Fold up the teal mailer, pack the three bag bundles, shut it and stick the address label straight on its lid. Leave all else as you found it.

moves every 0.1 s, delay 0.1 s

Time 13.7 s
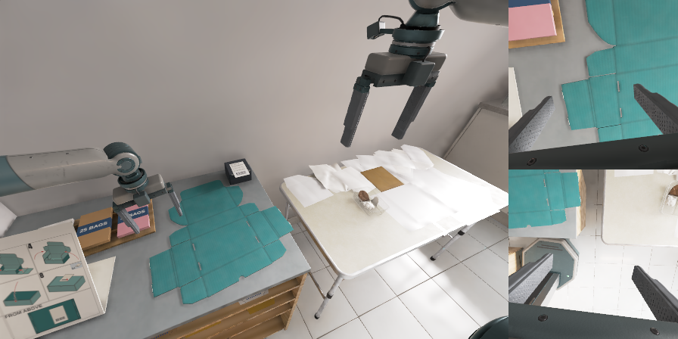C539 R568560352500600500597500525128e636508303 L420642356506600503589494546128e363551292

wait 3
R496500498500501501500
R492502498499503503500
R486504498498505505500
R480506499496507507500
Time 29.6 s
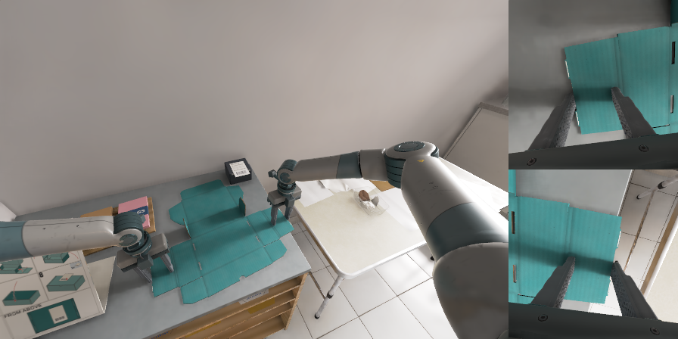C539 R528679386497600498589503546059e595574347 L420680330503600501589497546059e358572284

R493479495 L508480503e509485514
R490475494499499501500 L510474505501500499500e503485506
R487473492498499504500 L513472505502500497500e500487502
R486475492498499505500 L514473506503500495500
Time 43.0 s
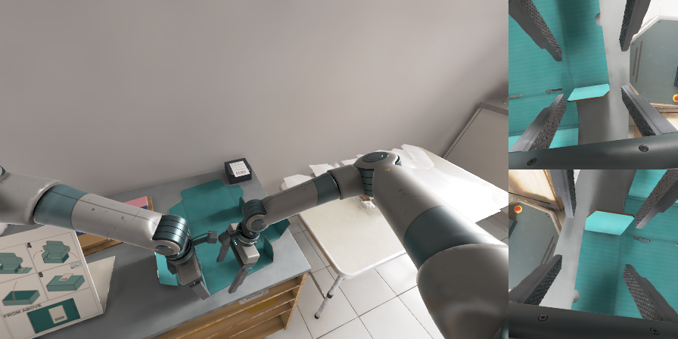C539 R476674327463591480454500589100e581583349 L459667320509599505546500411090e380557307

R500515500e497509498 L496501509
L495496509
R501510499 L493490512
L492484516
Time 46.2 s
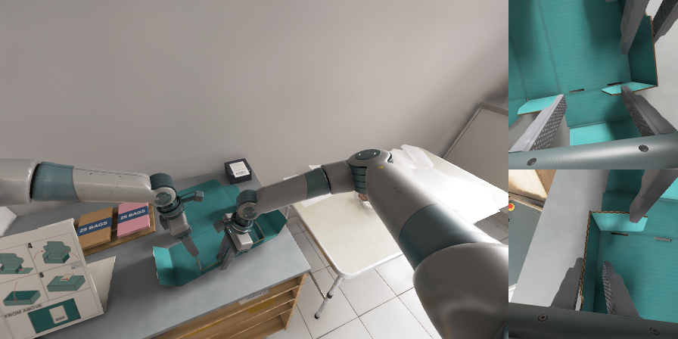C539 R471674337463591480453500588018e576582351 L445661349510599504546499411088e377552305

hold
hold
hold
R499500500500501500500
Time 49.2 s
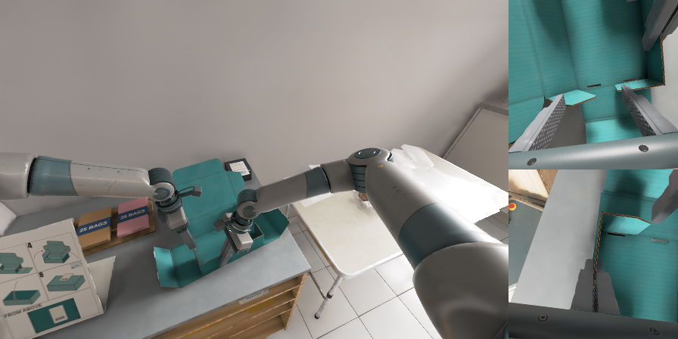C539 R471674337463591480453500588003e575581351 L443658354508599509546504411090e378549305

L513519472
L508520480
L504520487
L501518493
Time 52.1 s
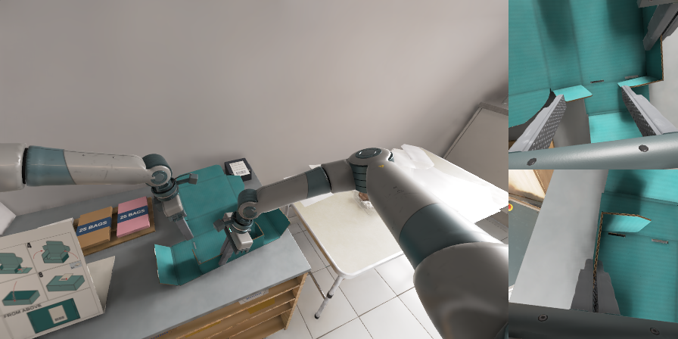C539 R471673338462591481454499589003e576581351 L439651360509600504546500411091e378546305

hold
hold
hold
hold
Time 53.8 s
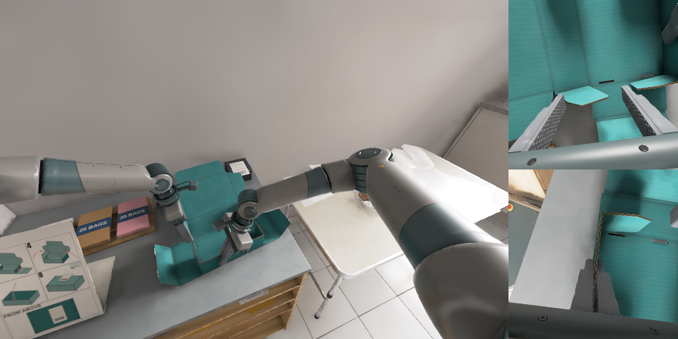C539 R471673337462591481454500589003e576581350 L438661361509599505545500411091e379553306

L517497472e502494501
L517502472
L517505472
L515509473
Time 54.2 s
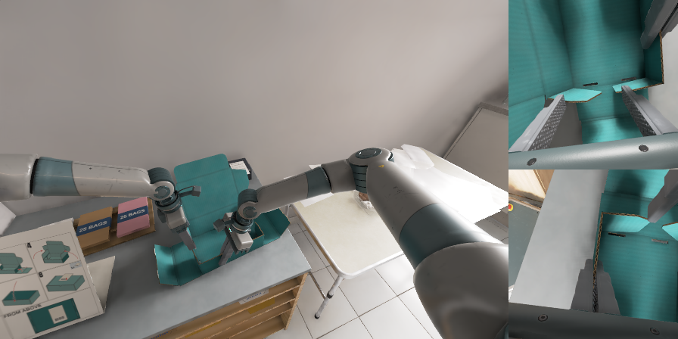C539 R471673338462591481454500589003e576581351 L443660353509599505545501411091e378549305

L513511476
L509512483
L506511489
L502509495
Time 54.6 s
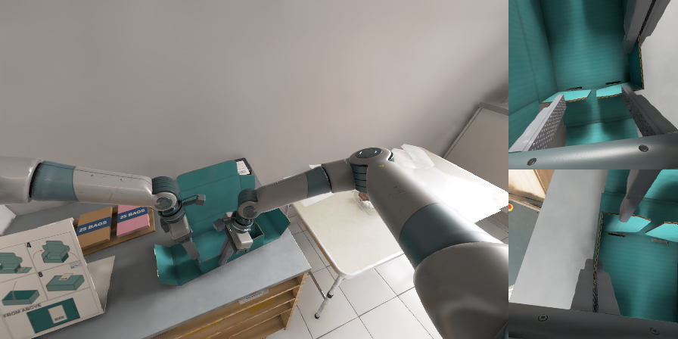C539 R471673338462591481454499589003e576581351 L447662347509599505545501411091e379550306

L502509495499501499494
hold
L500508497499500500500
hold
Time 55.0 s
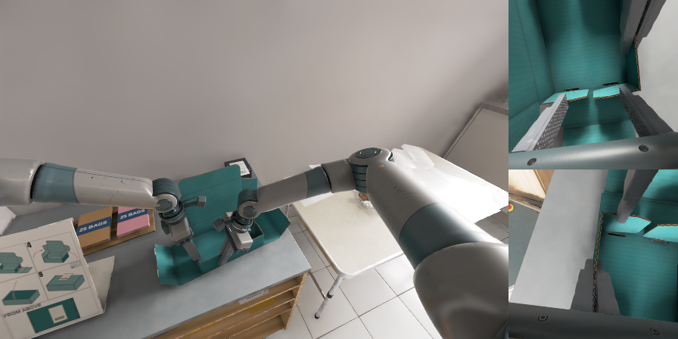C539 R471673338462591481454500589003e576581351 L447662346510599505545500411084e378551306

hold
hold
R500500499500500499527
hold
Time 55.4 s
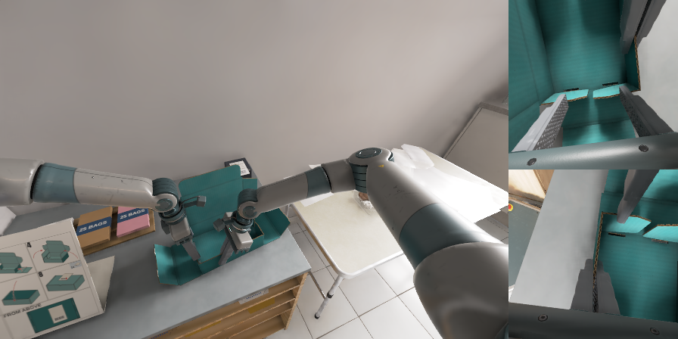C539 R471673338462591481454500589008e576581351 L447662346510599504545500411084e378551306

R500499499
hold
R502495500
R509479504
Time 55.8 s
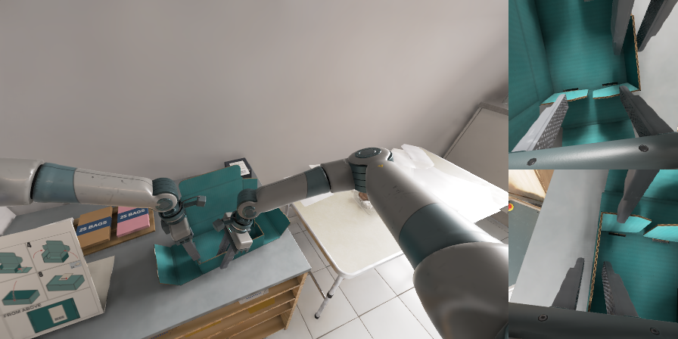C539 R471673338463591481454500589030e575581351 L447662346510599504545499411084e378551306

R517460509
R526449516499502500500
R531450520499505499497e533464498
R534464524497511497500e531471496
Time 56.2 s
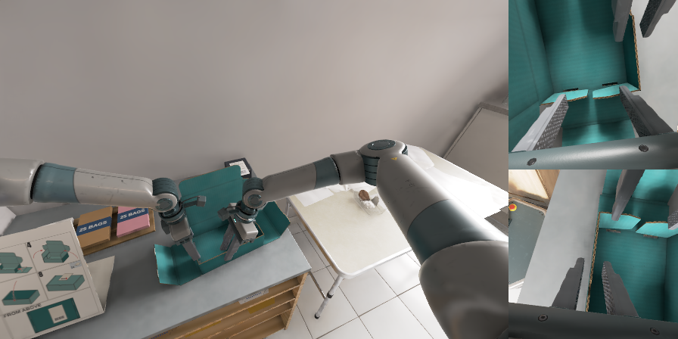C539 R477662341463591481455500589029e581575351 L447662346510599504545499411084e378551306

R533478526496517495500e527478495
R534491529495522494500e526489493
R535498531495524493500e523493493
R535502532495524493500e521495493
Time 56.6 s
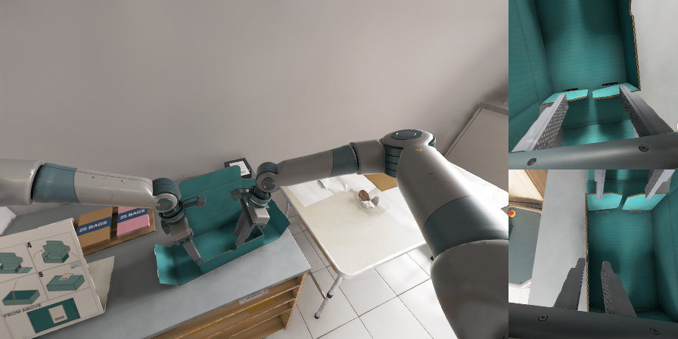C539 R487655349464592484472506596027e591567350 L447662346510599504545499411084e378551306

R536503533495524493500
R536504532495524493500
R536504533495525493497
R535504533495525493500
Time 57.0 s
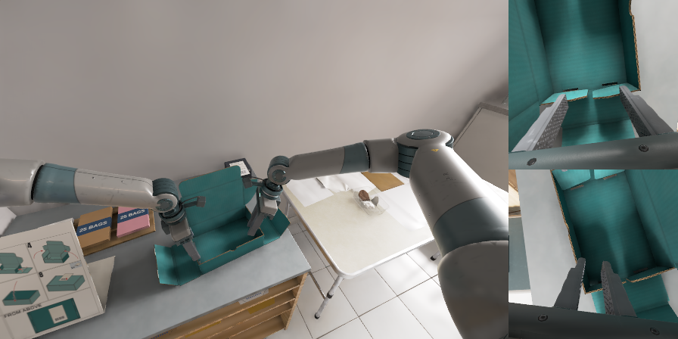C539 R498657360467594488498512599024e597566347 L447662346510599504545499411084e378551306

R535503533495525493500
R535503533496524493500e510495496
R535503533496525493500e508494497
R535504533496525493500
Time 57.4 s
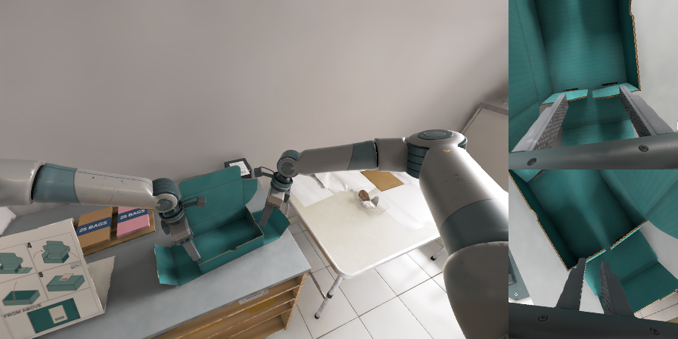C539 R509658370471595491526517595024e602565345 L447662346510599504545499411084e378551306

R534503533495525493500
R533504534495524493500
R530504534495524493497
R526504535495524493500
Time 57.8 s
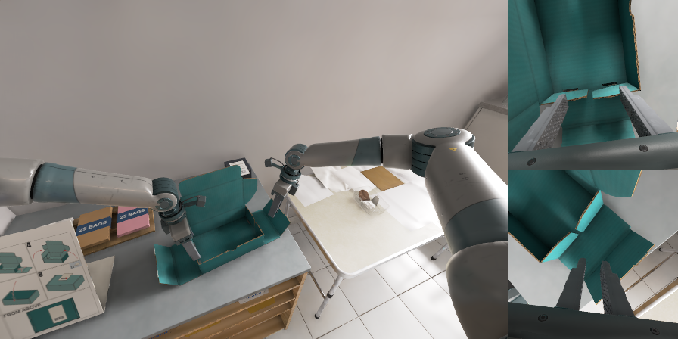C539 R520659381476597493551519584023e604563344 L447662346510599504545499411084e378551306

R522504536495525493500
R519504537496525493500e482500508
R518505538496525493500e477500510
R517504538496524493500
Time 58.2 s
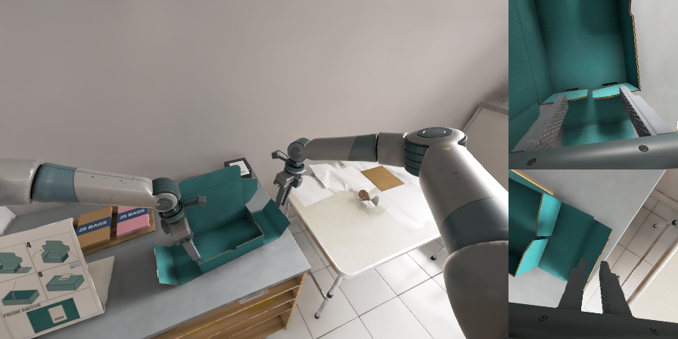C539 R527660392481598493573519566021e602564345 L447662346510599504545499411084e378551306

R517504537496523493500
R511503526497517495500
R507501515
hold
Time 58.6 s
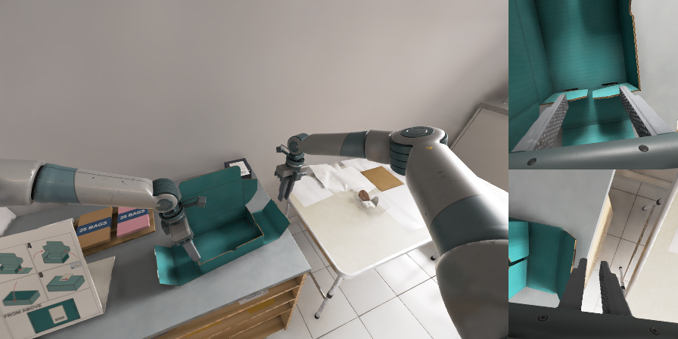C539 R532663403486599492587516547021e595565348 L447663346510599504545499411084e378551306

hold
R500499500
hold
R498503499
R490520497499500503500
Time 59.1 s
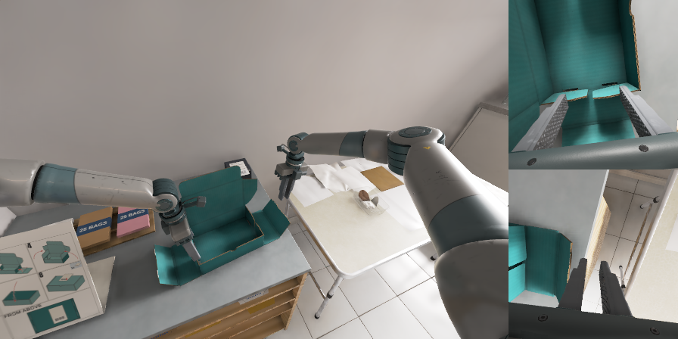C539 R532663404486599493588516545021e594565349 L447663346510599504545499411084e378551306

R482538494497500507500
R475539491495500513500
R473529489495501518500
R473515487496502520500
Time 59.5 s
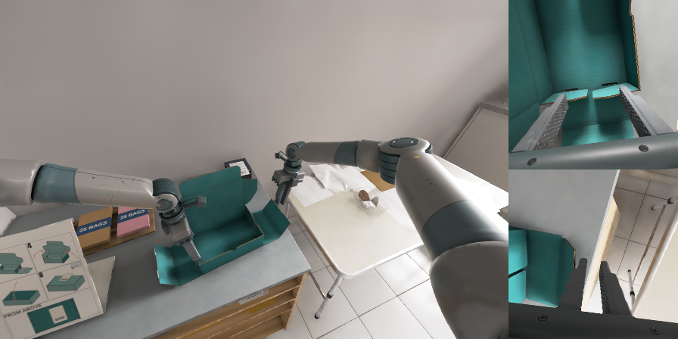C539 R527672402478597489586524544021e591572348 L447663346510599504545499411084e378551306

R474505486498503519500e513520491
R476493487501503516500
R479480489505504513503
R480472489507505511500
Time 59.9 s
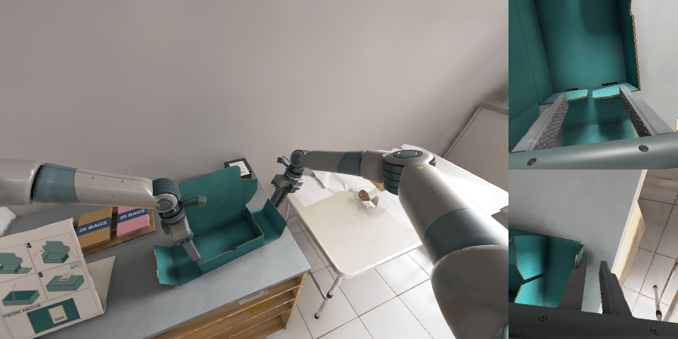C539 R519674399460591488581541542020e595579346 L447662346510599504545499411084e378551306

R480469489509506509506
R477471487509506509500
R474474486510506508504
R470478484510506509500e515489494
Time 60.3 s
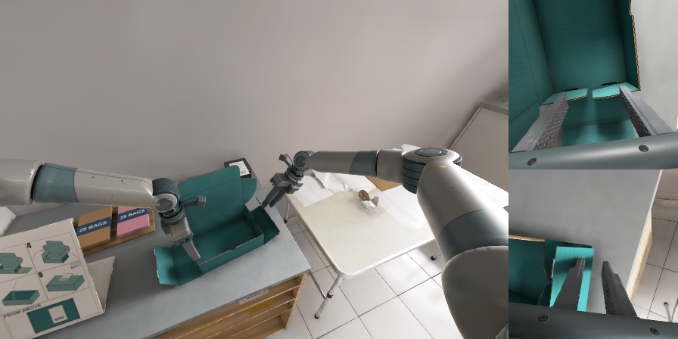C539 R513665396451587500579545541031e604575343 L447662346510599504545499411084e378551306

R468483482510506508503
R467487482509506508500
R467493481508506508500
R468498482508506508500
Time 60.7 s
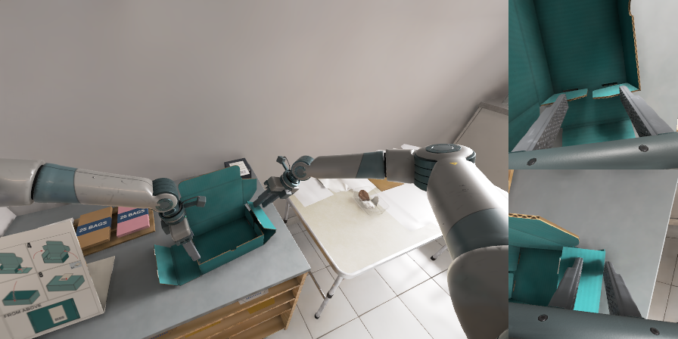C539 R504660391444582513579547540034e608572341 L447662346510599504545499411084e378551306

R470500483508505507500
R472502483510505504500
R473505484511505502509e496536494
R476509487514506498500
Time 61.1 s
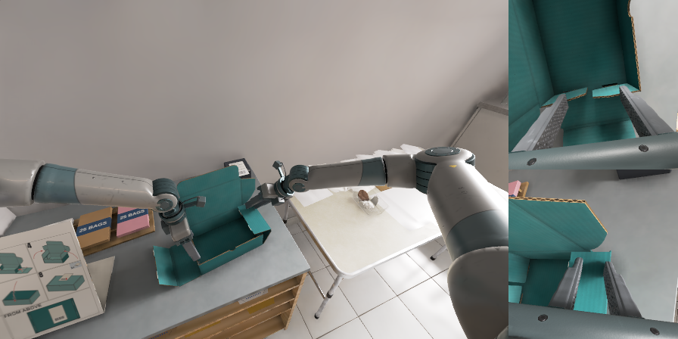C539 R495657388441576527578547541034e608574341 L447662346510599504545499411084e378551306

R479514490516506494519
R483518494518506492500
R485522496518505492503
R489527500519504492500
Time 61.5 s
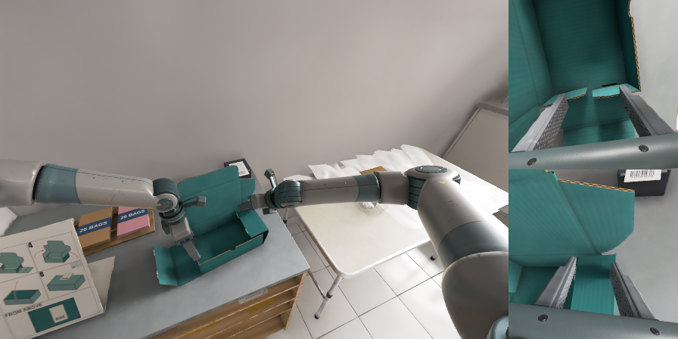C538 R491657386449572547584532544058e606585340 L447663347510599504545499411084e378552307

R492530501519503492496
R499501501500500500500 L499501501500500500500
R498500500500500500504
hold
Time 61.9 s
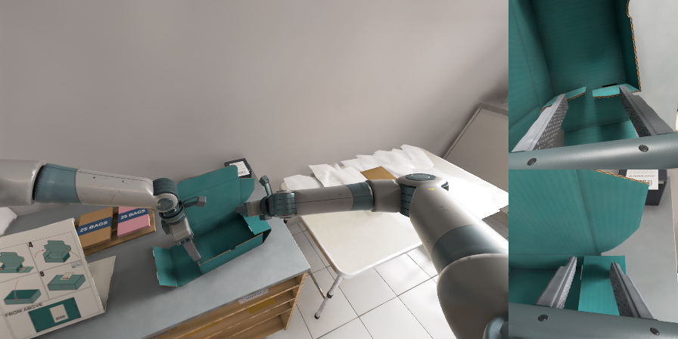C539 R490658386452569554586524545054e604591339 L447662346510599503545499411084e378551307

L499501500
hold
hold
R500501500
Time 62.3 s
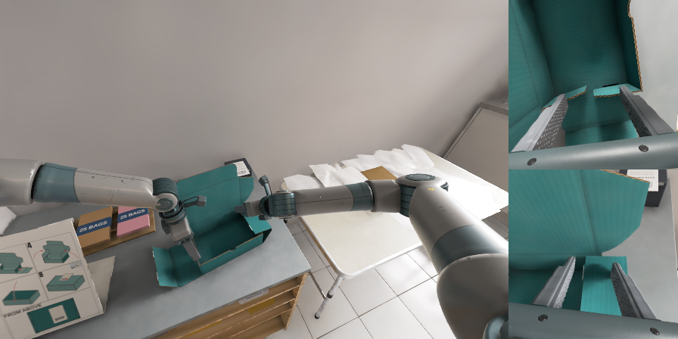C539 R490657385452569554586524545058e604591338 L447662346510599504545499411084e378551306

hold
hold
R505504506499497496500 L500505499
R508506512499495492470 L499508499500500500496
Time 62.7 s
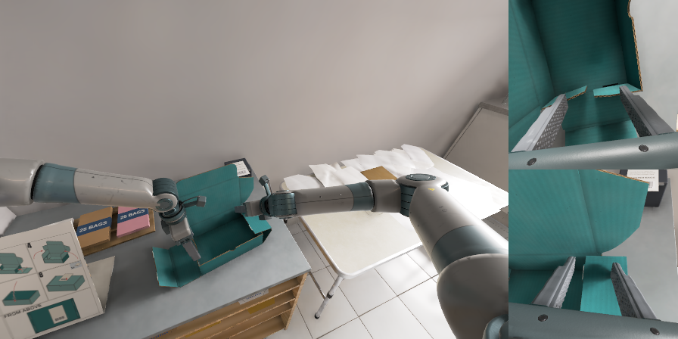C539 R490657385452569554586525545058e604591338 L447662346510599504545499411084e378551306

R511507514500495486500 L498509498500499500500
R511507511502496483460e483480515 L497509498500497500497
R511506508502498483500 L495509497500496500500
R513504507502499486522 L494508496501496501500
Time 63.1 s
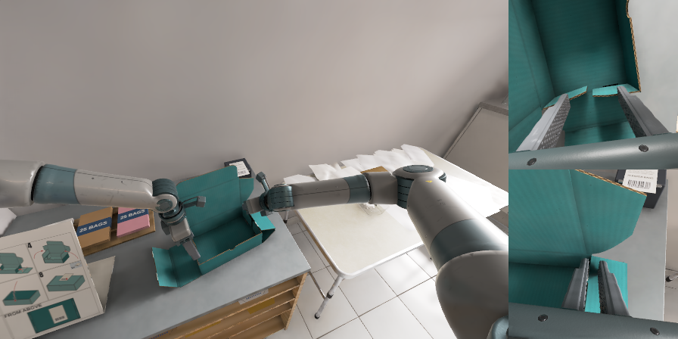C539 R492659389459575552586513549016e602587341 L447663346510599504546499411077e378552306

R515503508499500492500
R515503508496500499529 L495508497500498501500
R512504505491500507500
R507505502488499513500
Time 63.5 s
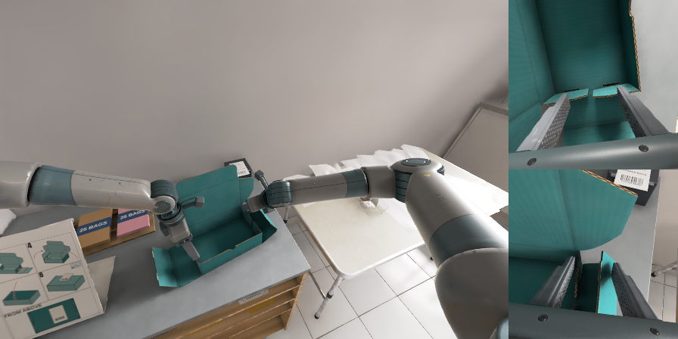C539 R497660392465578551587506550060e600583343 L446663346510599505549500413077e377552305

R503505500486499517500
R500505498485499519500
R498505498485499519500
R497504498487499518503e511495495
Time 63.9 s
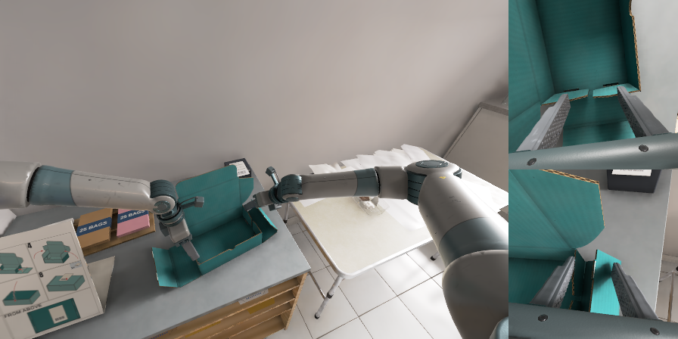C539 R498662392451578539583528548060e607582340 L446663346510599505549500413077e377552305

R498502499491500513500 L498508498
R498500499495500508500
R498500499
hold
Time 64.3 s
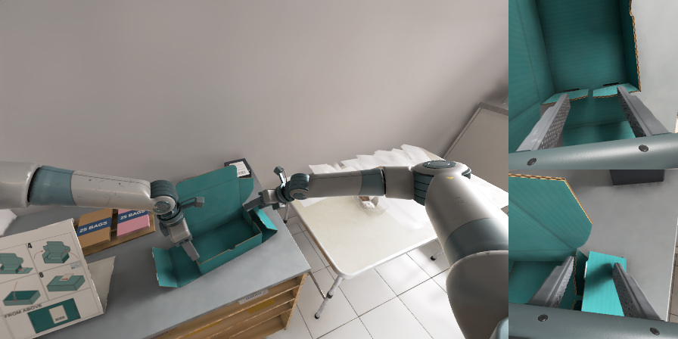C539 R498663392441574532578544545063e610581338 L446663346510599505549500413077e377552305

hold
hold
R502501501498498499527
R505501503495496498540
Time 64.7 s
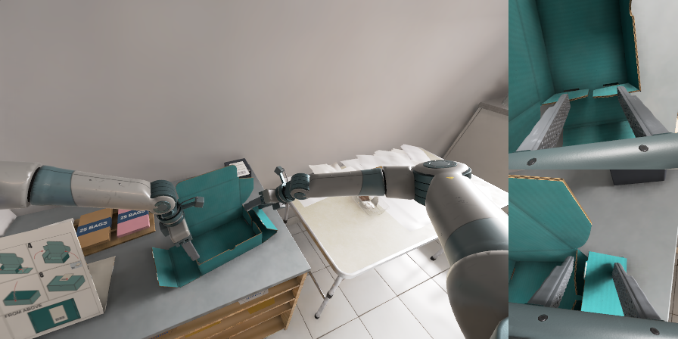C539 R498663392440574531578544545064e610581338 L446663346510599505549500413077e377552305

R505505503494496497540
R501510501493496496500
R496517497494496496500
R492520494494496496500
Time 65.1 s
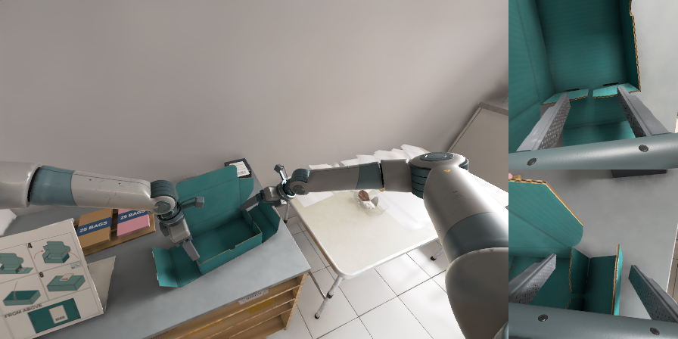C539 R499665392441577524577545545118e608577340 L446663346510599505549500413077e377552305

R489514493495497497500e481503509
R485506491496498498500e482500509
R486493491497499500500
R487483492497499503500
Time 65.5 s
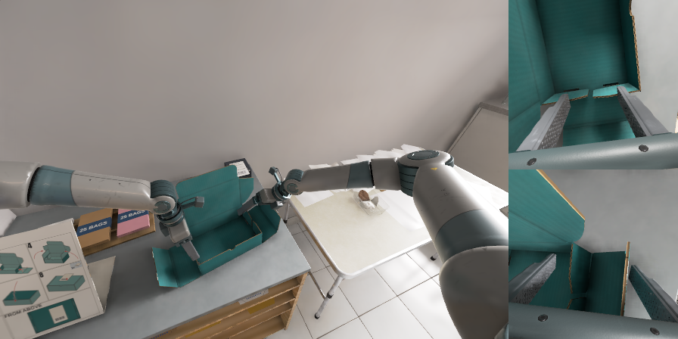C539 R496670390443580518577545545118e603577343 L446663345510599505549500413077e377552305

R488475492497500506500
R487473491497501508500
R485473491498502510500
R484474490499503510500
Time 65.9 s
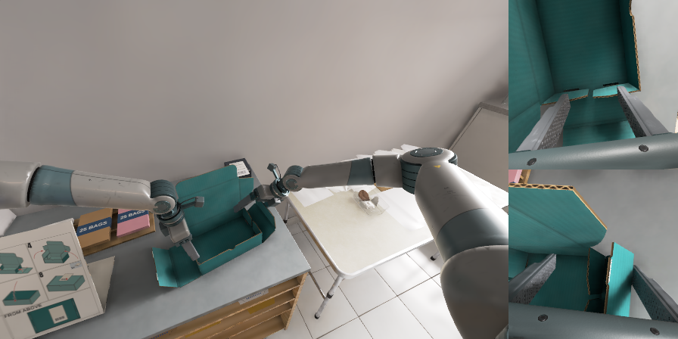C539 R492662388438577516574551543118e603576343 L446663345510599505549500413077e377552305

R483477490499503512500
R483480491499504512500
R483484491499504513500
R483486492500505512500e504509496
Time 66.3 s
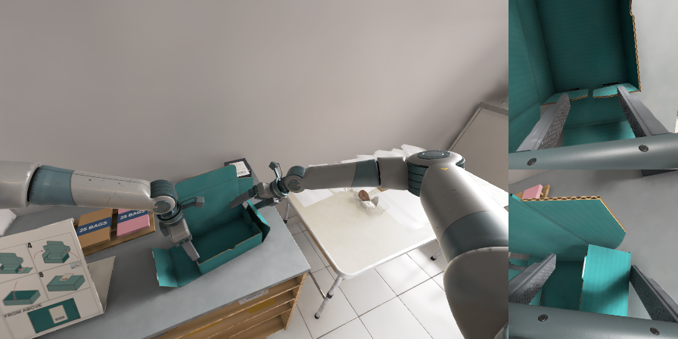C539 R488656386430569517569560540118e606576342 L446663345510599505549500413077e377552305

R487490493
R492494496501502505500
hold
R498499498500500502500
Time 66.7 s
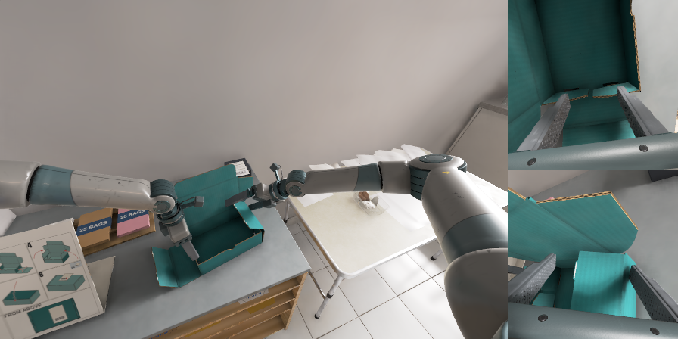C539 R484653384425563520565565538118e608578340 L446663345509599505549499413077e377551305

hold
hold
hold
R496497498499500504500
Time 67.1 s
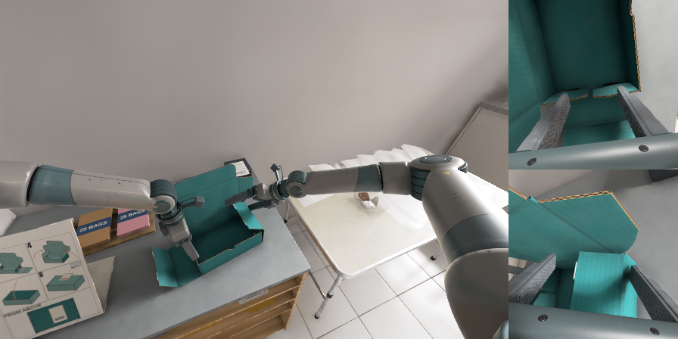C539 R484653384424562520565566538118e608579340 L446663345509599505549499413077e377551305

R495495499498501507500
R499499502499503507500
R503505504501504505475
R507511504504504501500e504513494
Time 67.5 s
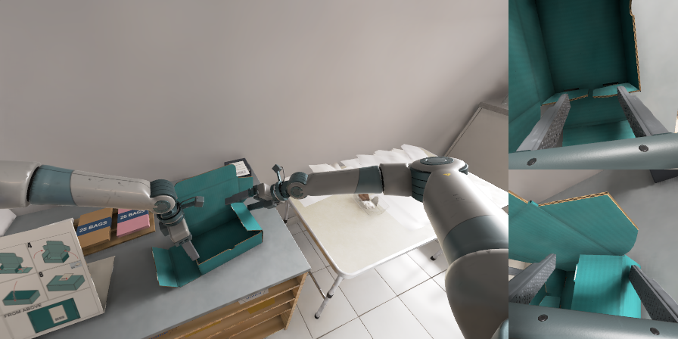C539 R484652385421558521562570536117e608579340 L446663345510599505549499413077e377551305

R507513504506504498464e503517493
R504513502509503493500
R499511499511502488494
R498510499513502484500
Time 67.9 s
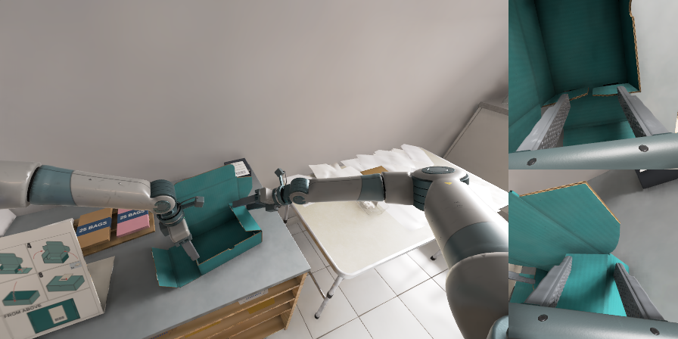C539 R486656386425559528565565538062e610585337 L446663345510599505549500413077e377551305

R497508498514502483497
R497509499514502483500
R496509500515503483500
R497511501516503484500
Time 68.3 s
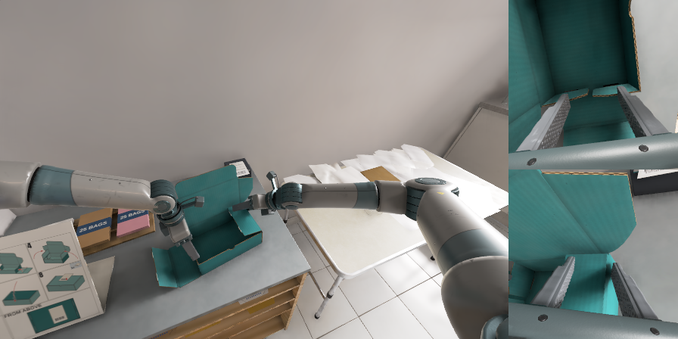C539 R486659386437567539576546545059e608592335 L446663346510599505549500413077e377552305

R497511502518503485500
R499513502519503487500e481524498
R499514503519503489495e482526496
R501517503519503490500e484528493
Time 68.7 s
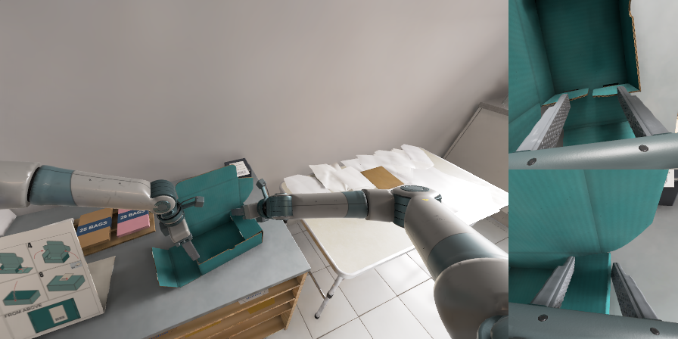C539 R486663387449567553583524550059e602599336 L446663346510599505549500413077e377552305

R501519503518502491488e484528492
R502522504515501491500e485525493
R500523504512501492495e486521494
R501520504
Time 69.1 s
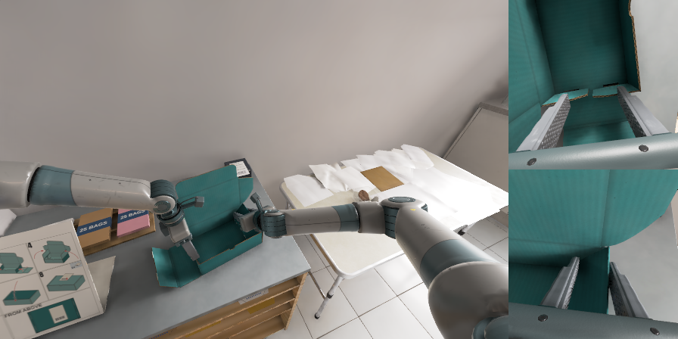C539 R486669388456561566586506551041e598607334 L446663346510599505549500413077e377552305

R501517503504500497496
R504510503
R506506504500500499488
R508501504
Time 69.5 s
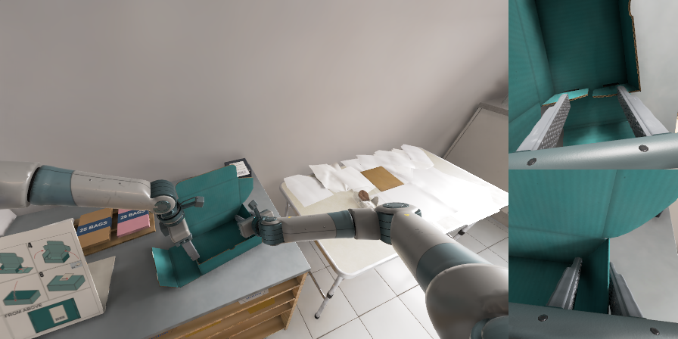C539 R487674390458559569586501551029e596611332 L446663346510599505549500413077e377552305

R507499504
R507499504
hold
hold
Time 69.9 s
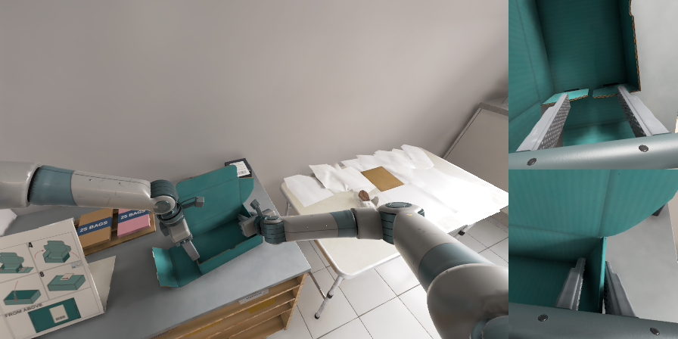C539 R488674390458559568586501552026e597610332 L446663346510599505549500413077e377552305

R505499503501501500487
R504499503
hold
hold
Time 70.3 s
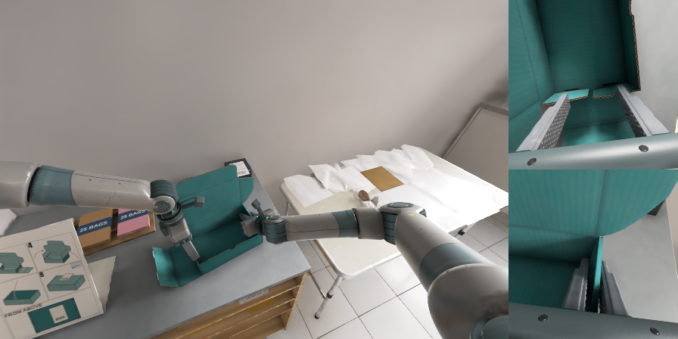C539 R489674390458559569586501551015e598610332 L446663346510599505549500413077e377552305

R501498501
R501498501500501500493
R501498501500501500493
R499498500500500500495
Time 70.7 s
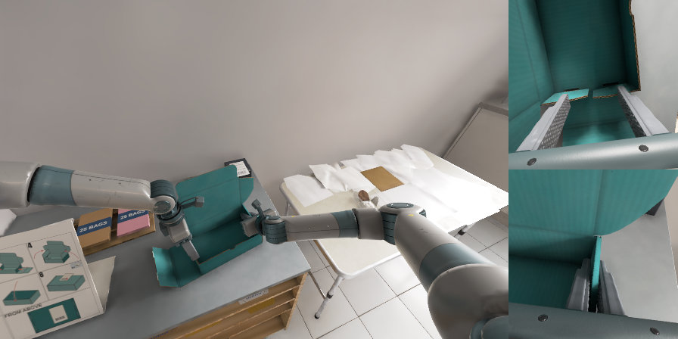C539 R489674391459559569586501551010e598610331 L446663346510599505549500413077e377552305

R499498500500500500495
hold
hold
hold
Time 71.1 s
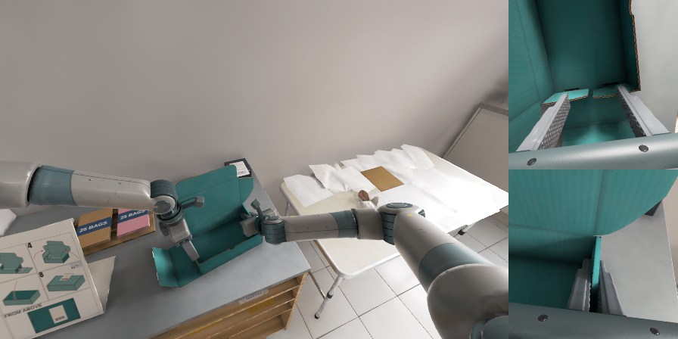C539 R489674391460559570587500550008e597611332 L446663346510599505549500413077e377552305

hold
R499505499501499502509
R499511499503499503500
R500516500505500505500
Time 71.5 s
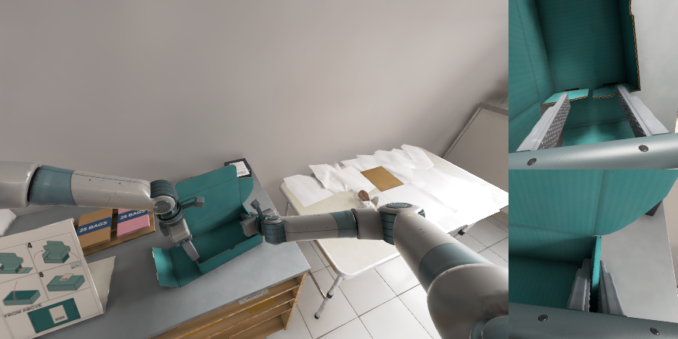C539 R489674391459559570586500551010e597611332 L446663346510599505550500413077e377552305

R500519499506500504509
R500520499506500504500
Re501517488
R500515499
